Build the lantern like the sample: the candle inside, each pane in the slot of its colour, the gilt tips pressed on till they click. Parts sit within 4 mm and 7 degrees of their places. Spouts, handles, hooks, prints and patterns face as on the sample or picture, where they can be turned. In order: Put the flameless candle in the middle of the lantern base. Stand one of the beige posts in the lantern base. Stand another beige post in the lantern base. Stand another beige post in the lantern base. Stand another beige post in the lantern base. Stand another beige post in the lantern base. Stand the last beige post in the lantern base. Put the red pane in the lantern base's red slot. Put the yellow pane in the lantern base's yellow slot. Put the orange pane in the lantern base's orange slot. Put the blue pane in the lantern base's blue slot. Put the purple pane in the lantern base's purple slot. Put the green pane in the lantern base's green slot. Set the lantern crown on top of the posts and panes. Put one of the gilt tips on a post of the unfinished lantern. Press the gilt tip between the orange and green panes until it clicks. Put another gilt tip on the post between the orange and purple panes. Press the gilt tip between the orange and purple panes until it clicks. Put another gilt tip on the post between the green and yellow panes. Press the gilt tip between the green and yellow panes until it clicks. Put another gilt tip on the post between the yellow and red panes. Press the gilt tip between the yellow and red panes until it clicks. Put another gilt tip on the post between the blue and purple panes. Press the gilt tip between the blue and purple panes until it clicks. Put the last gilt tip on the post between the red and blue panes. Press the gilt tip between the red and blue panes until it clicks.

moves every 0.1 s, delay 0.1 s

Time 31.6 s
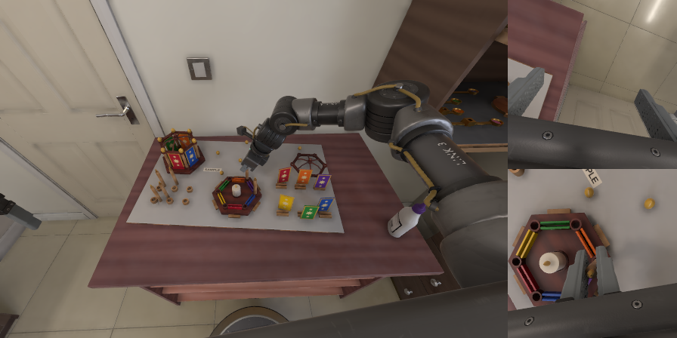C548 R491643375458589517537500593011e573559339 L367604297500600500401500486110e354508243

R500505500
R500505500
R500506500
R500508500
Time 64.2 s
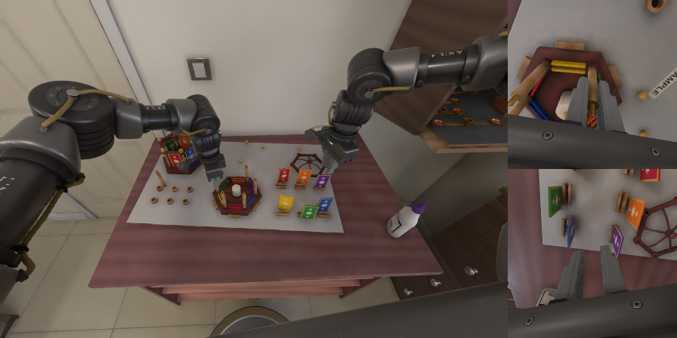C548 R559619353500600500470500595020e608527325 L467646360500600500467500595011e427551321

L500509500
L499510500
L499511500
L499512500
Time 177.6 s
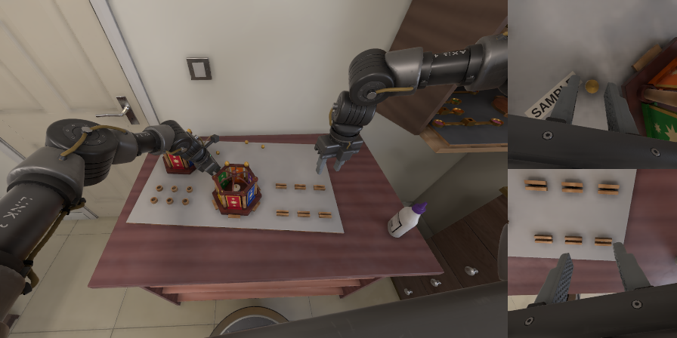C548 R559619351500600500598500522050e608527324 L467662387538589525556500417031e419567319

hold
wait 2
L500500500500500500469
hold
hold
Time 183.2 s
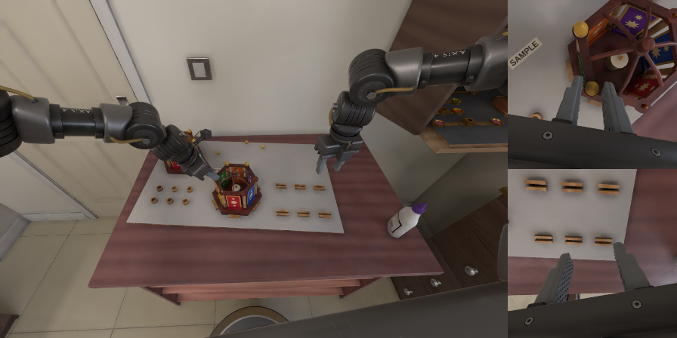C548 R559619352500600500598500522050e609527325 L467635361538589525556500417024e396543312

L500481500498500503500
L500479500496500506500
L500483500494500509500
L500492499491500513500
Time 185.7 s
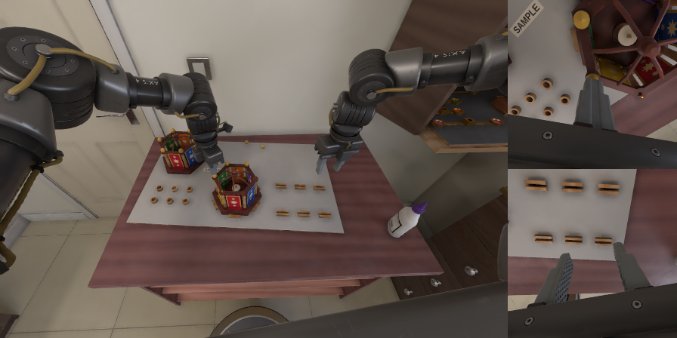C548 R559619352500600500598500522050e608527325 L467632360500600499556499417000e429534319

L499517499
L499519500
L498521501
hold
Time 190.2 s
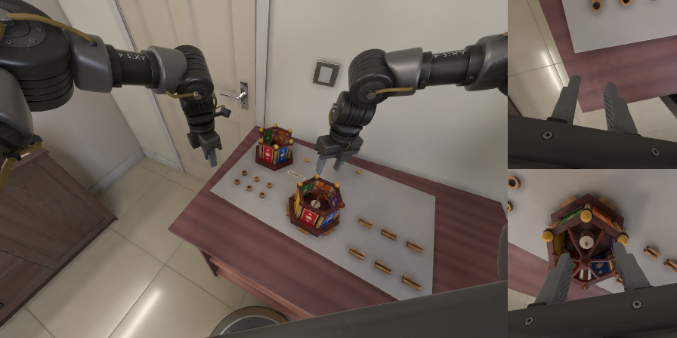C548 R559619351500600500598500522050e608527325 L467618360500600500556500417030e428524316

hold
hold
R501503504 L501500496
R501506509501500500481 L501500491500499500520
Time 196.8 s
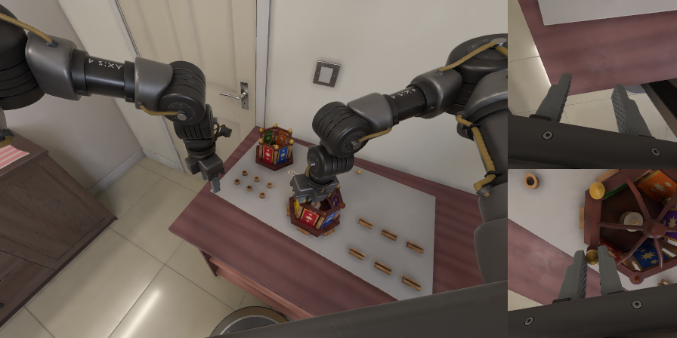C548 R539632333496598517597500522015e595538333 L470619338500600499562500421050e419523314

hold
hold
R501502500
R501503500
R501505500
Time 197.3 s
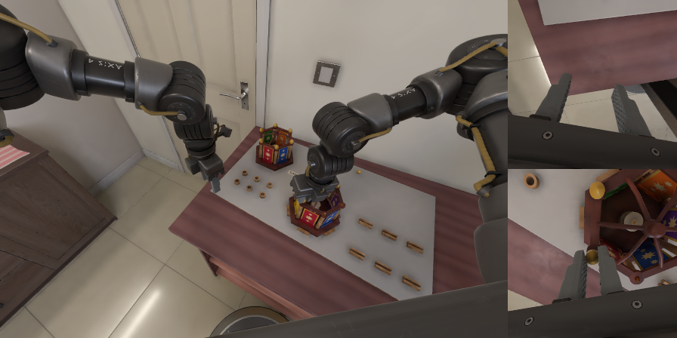C548 R540632333496598517597500522015e596538333 L470619338500600499562500421050e419523315

R500505500
R500505500
R500505500
R500506500
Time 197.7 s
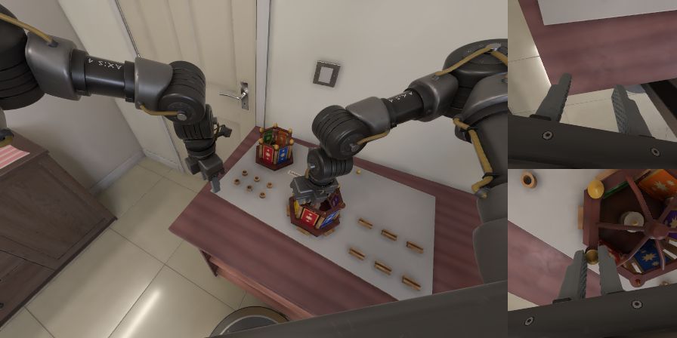C548 R540634333496598517597500522015e596540333 L470619338500600499562500421050e419523315

R500506500
R500505500
R500500500
hold
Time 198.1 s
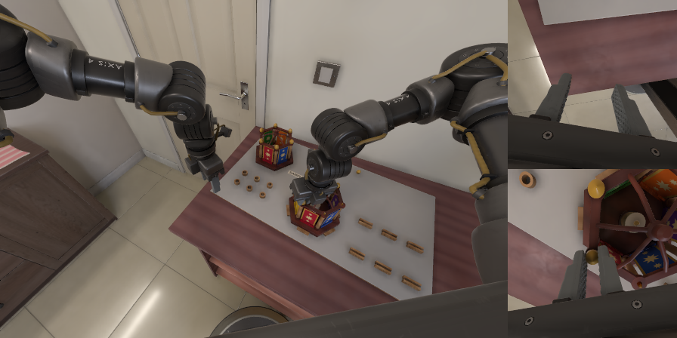C548 R540636334496598517597500522015e596542334 L470619339500600500562500421050e419523315

hold
hold
hold
hold
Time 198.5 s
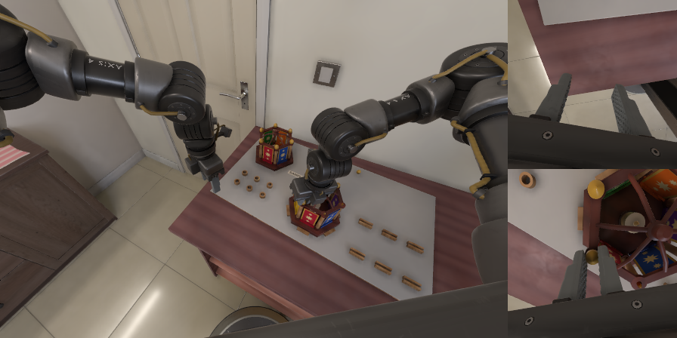C548 R540636334496598517597500522015e596541334 L470619338500600499562500421050e419523314

hold
R500500500500500500510
R500500500500500500509
hold
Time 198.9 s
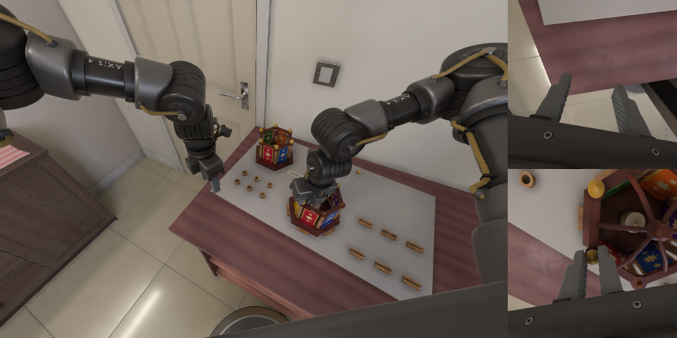C548 R540636334496598517597500522019e596541334 L470619339500600499562500421050e419523315

R500500500
R500499500
R500496500
R500492500498500499500
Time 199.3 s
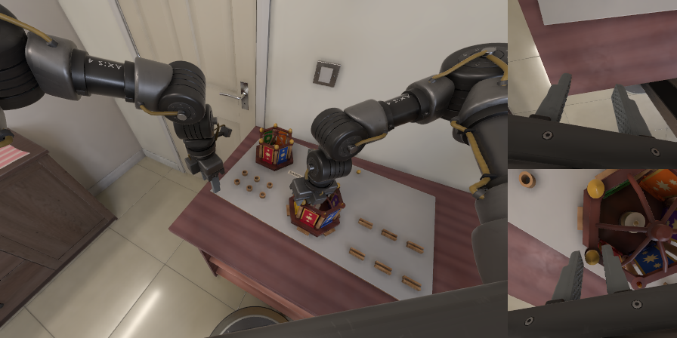C548 R540636334496598517597500522024e596541334 L470619339500600499562500421050e419523315

R500490499494500498500
R500491499491500498500
R500493499490500498500
R500496500491500498500
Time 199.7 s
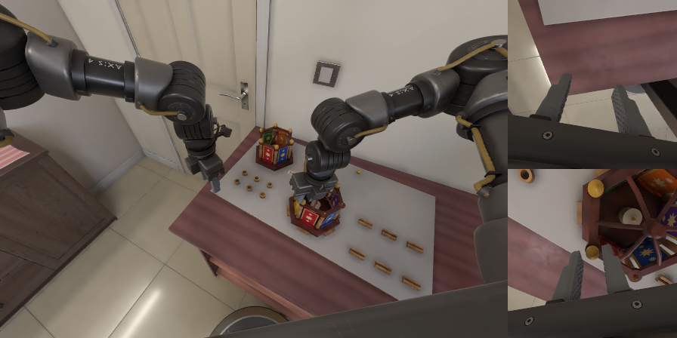C548 R540632333498600509597500522024e596539333 L470619339500600499562500421050e420523315

R500498499493500498500
R500499499495500499500
hold
R500499500
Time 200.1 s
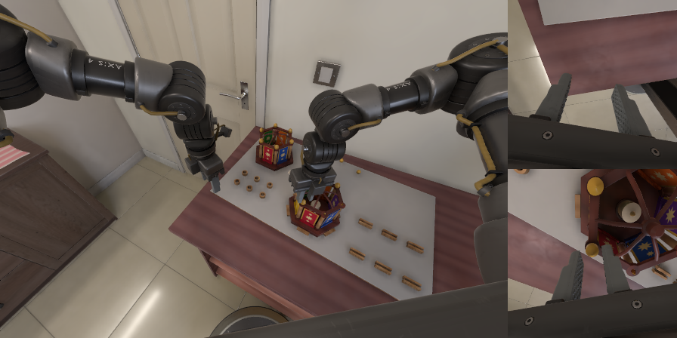C548 R540631333500600500597500522024e595538333 L470619338500600499562500421050e419523314

hold
R500500500500500500476
R500500500
hold
hold
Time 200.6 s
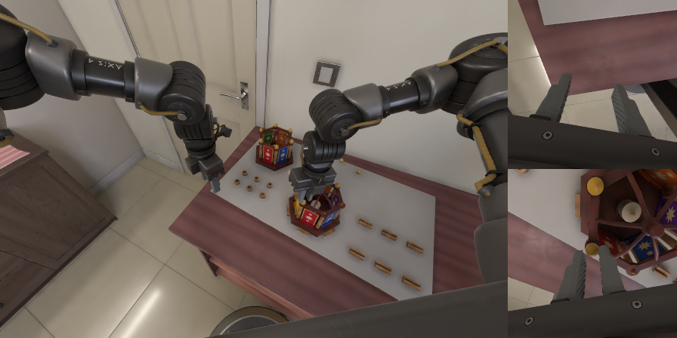C548 R540631333500600500597500522010e595538333 L470619338500600499562500421050e419523315

hold
hold
R500501500
R500504500
R500508500
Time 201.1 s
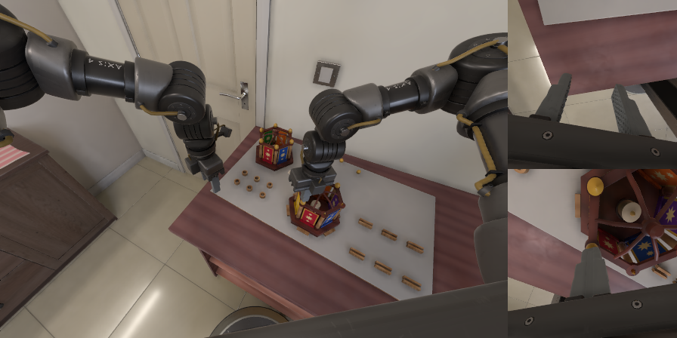C548 R540631333500600500597500522000e595538333 L470619339500600499562500421050e419523315

R500511499
R501513499
R501515500
R502516500
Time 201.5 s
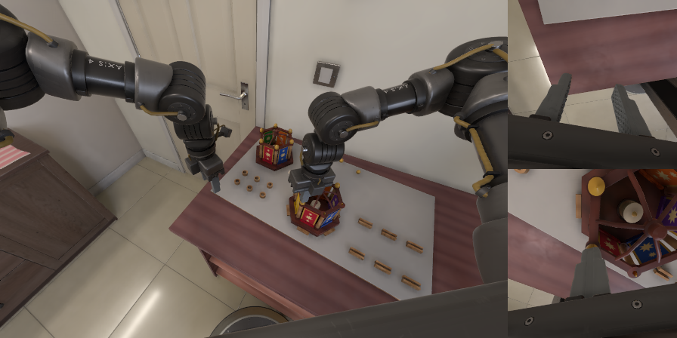C548 R540633334500600501597500522000e595539334 L470619339500600500562500421050e420523316

hold
hold
R502512500
R503506500
R503494501
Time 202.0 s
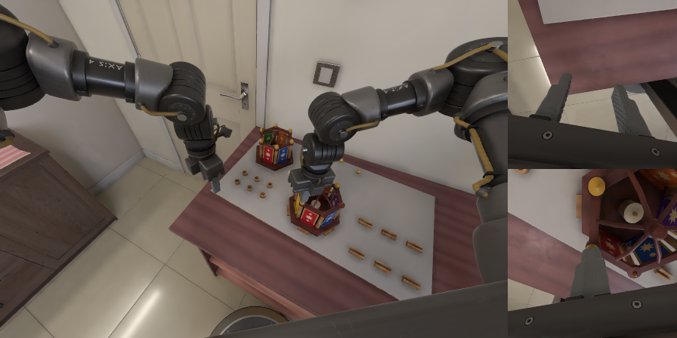C548 R540633334500600501597500522000e596539334 L470619339500600500562500421050e420523316

R504482502500500500531
R510474507501500500500e510474491
R519474512e516469487
R530482521502500500500e526478484
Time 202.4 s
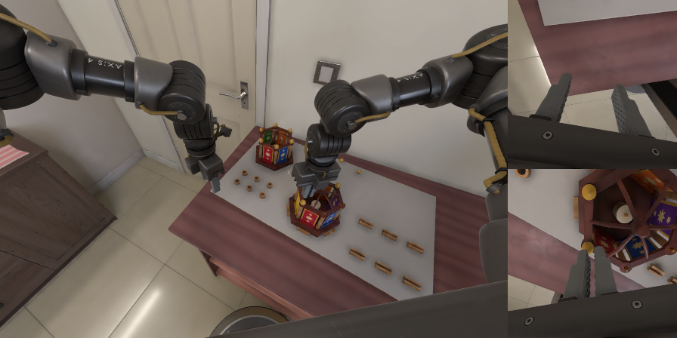C549 R542626335500600501597500522015e597534331 L470619338500600499562499421050e419523314

R540491529503500501500e533492482
R547500534503500501500e538503481
R549506535503500501500e535508482
R548509535503500500500e532512484
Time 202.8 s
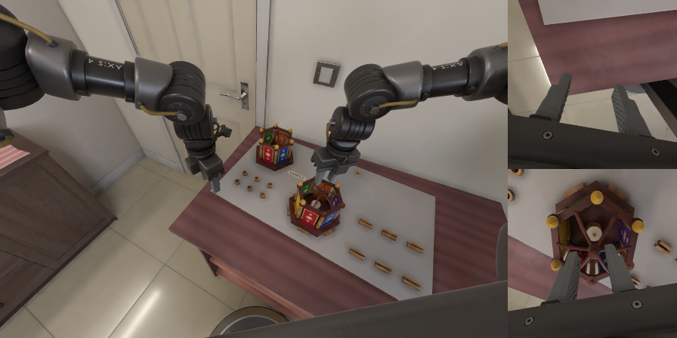C548 R557623346499600504597500522031e609529325 L470619338500600499562500421050e419523315

R547511534504500500500e528517486
R545513533504500500500e523517488
R546515533504500500500e521515488
R546516534503500501500e515513491
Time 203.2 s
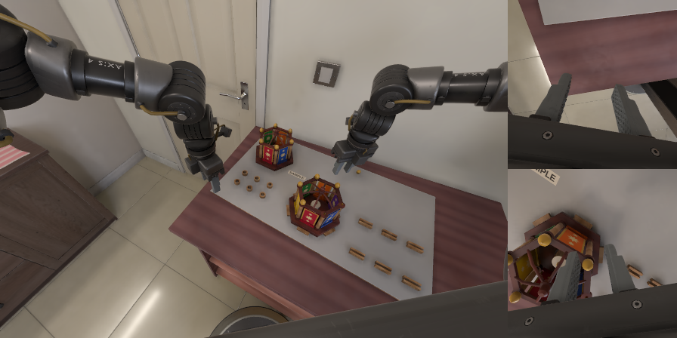C548 R576628359498600508597500522031e620535319 L470619339500600500562500421050e420523315

R547517534503500501500
R545519533504500501500
R545520532504500500500
R543523531504500500500
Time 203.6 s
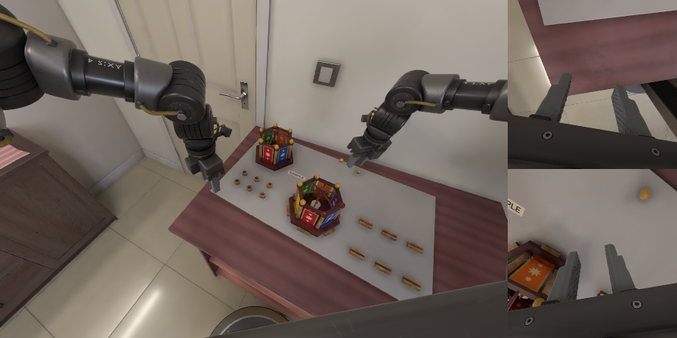C548 R594634372497599512597501523031e625540316 L470619338500600499562500421050e419523314

R541525531
R537529528503500500500
R530530524503500500500
R521529516
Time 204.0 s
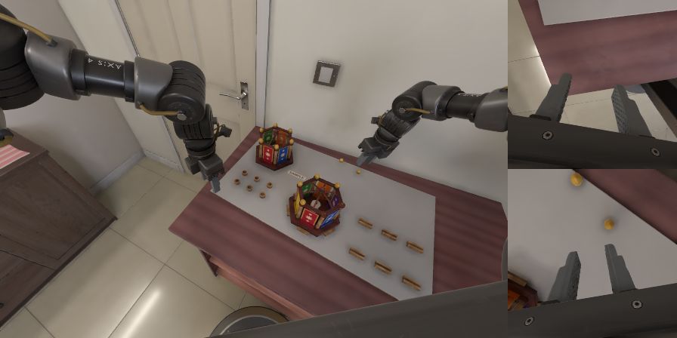C548 R609644383496599515597500523031e625547318 L470619338500600500562500421050e419523314

R513525510
R505519505
R501512503
R500506501
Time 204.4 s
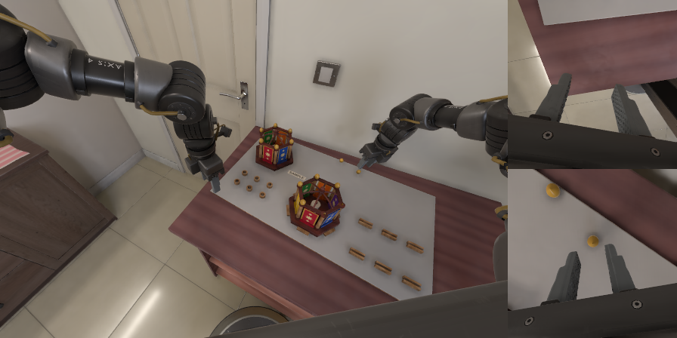C548 R614653387496599516597500523031e622554320 L470619338500600499562500421050e419523315

hold
hold
hold
R499503500
R499507501
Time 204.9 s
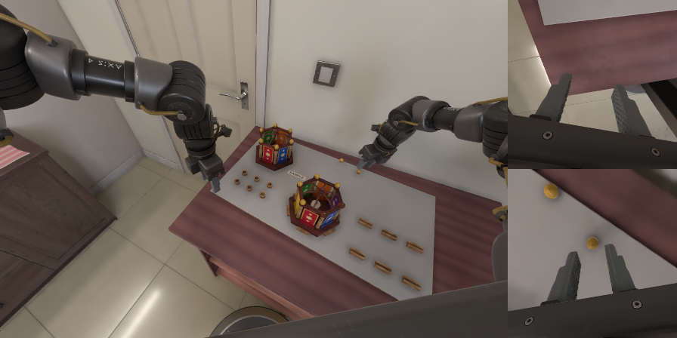C548 R614654387496599517597500523031e621556321 L470619339500600499562500421050e419523315

R499514502
R500518503
R499519504501500501500
R500516503
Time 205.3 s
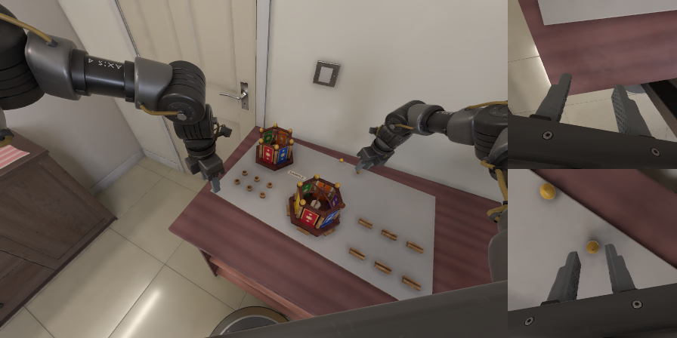C548 R614659388496599516597500523031e619559322 L470619339500600499562500421050e419523315

R499511502
R499507501
hold
hold
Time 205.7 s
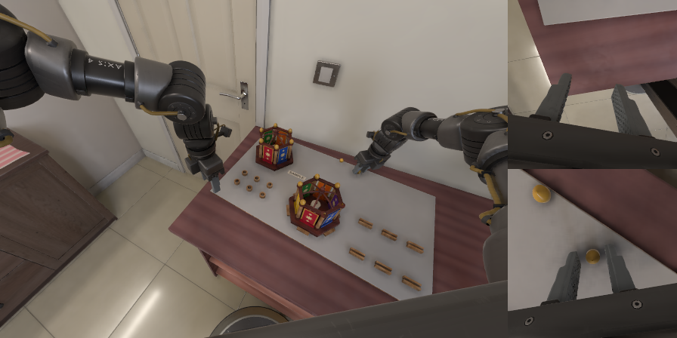C548 R614664389495598517597501523031e618563323 L470619338500600499562500421050e419523315

hold
R501500500500501499469
hold
R500500500500500500500
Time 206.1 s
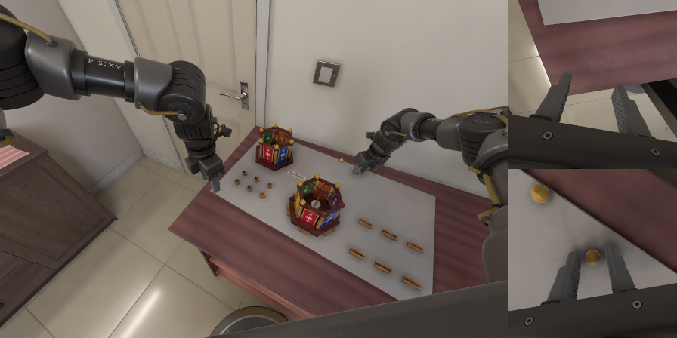C548 R614664389496598517598500522024e617563323 L470619339500600499562500421050e419523315

hold
hold
hold
R500497500
R500492500
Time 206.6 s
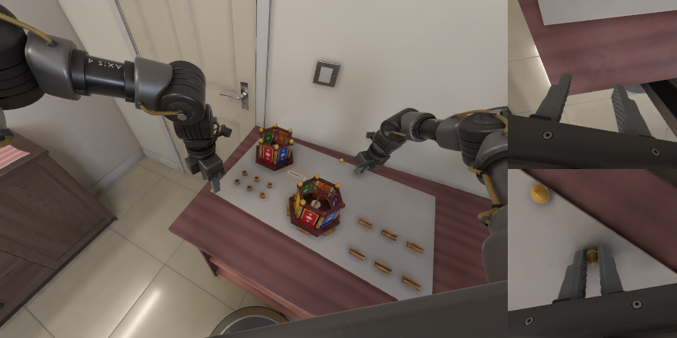C548 R614664389496598517597500522015e617563323 L470619339500600499562500421050e419523315

R500483499
R499473498
R495465493500498500500
R489460485499496500500
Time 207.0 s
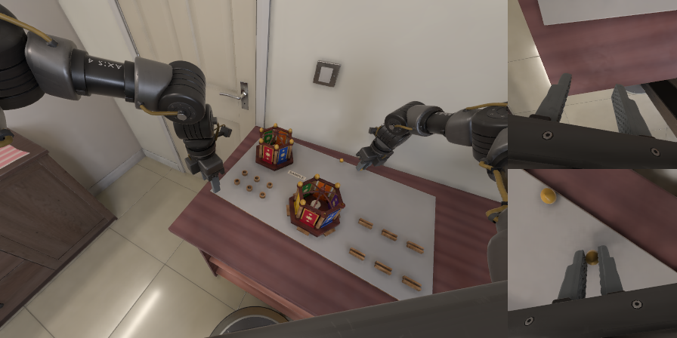C548 R614657388496598518597500522015e619559322 L470619338500600499562500421050e419523314

R481460475499494500500
R474462467500492500500
R470468460500490500500
R467473457499488500500
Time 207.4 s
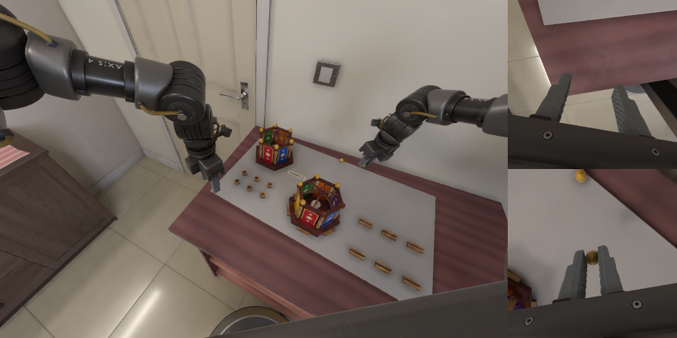C548 R606642379495598518595499531015e628548315 L470619338500600499562499421050e419523315

R465477454499488500500e516485482
R464480454499488500500e511486486
R464481453499488500500e509488488
R464483453499487501500e507490490
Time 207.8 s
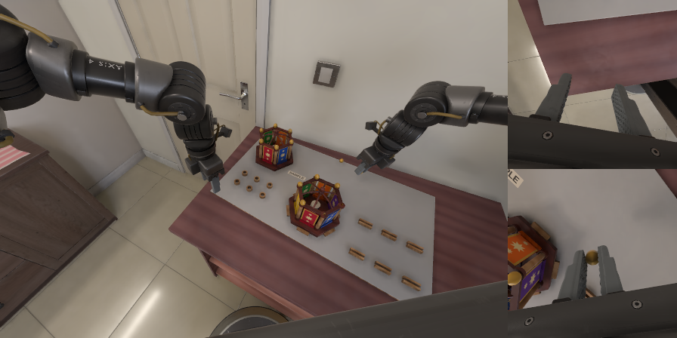C548 R593633362493598517589499545015e634542308 L470619339500600499562500421050e419523315

R465484453499487501500
R465485454499488500500
R467489456499489500500
R469495462499490500500
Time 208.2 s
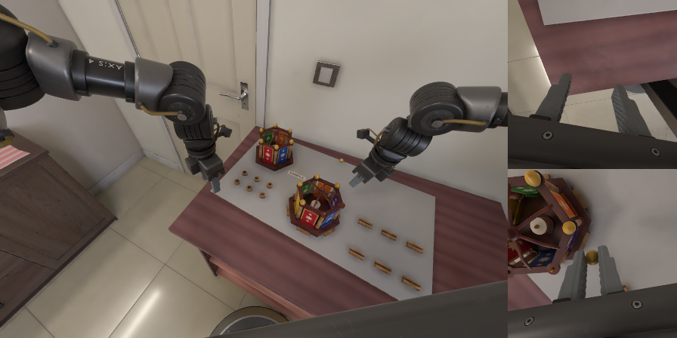C548 R580627344490598515581499559015e636539305 L470619339500600499562500421050e419523315

R475504468499491500500
R482512477499494500500
R489516486499496501500
R495515493
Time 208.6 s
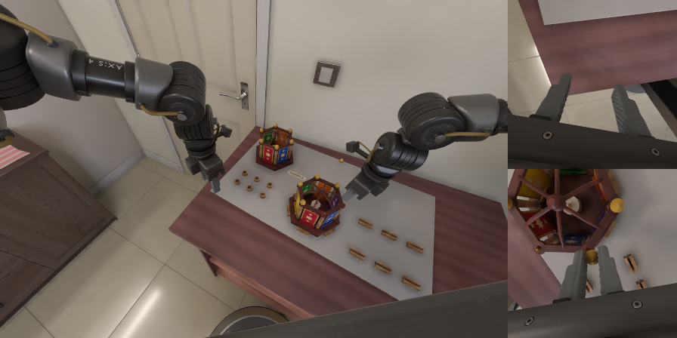C548 R571629333489598513574499567015e634538308 L470619339500600499562500421050e420523315

R498509498
R500504499
hold
R500500500
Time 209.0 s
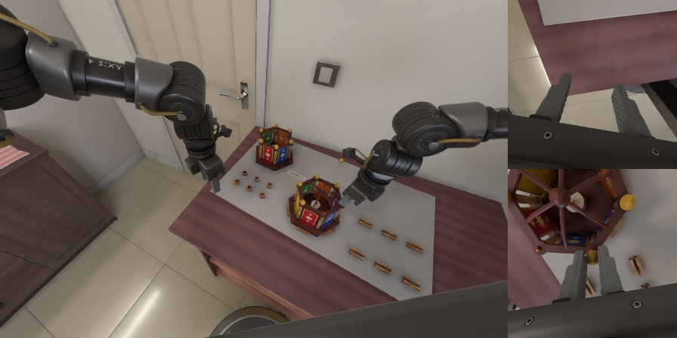C548 R570632332488598513573500568015e633541309 L470619338500600499562500421050e419523315

hold
hold
R499502500
R499503501
R499504501
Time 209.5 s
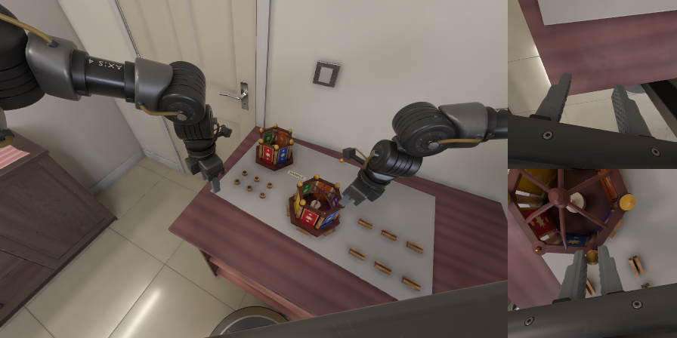C548 R570633332488598513573500568015e633541309 L470619338500600499562500421050e419523315

R500505500
R500506499
R500506499
R500505500e497500502
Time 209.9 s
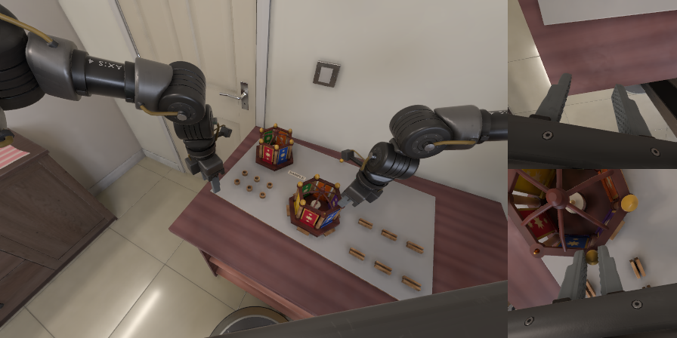C548 R570635332488598513573500568015e633542310 L470619338500600499562500421050e419523315

R500505500
R500505500
R500506500
R500500500
